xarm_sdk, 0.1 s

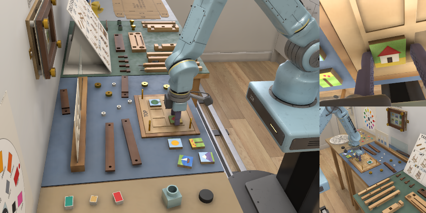R 499 81 26, -1 1 -100, 1 -100 -1, 45. Base. Camera 715 882 640, -16 -81 -56, -99 15 6
arm.set_servo_cartesian([498.9, 81.2, 26.0, -179.6, 0.7, 0.6])
arm.set_gripper_position(533)
base.move(0.0, 0.0, 0.0)

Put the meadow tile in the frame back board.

arm.set_servo_cartesian([498.9, 81.2, 31.0, -179.7, 0.7, 0.6])
arm.set_gripper_position(638)
base.move(0.0, -0.1, 0.0)
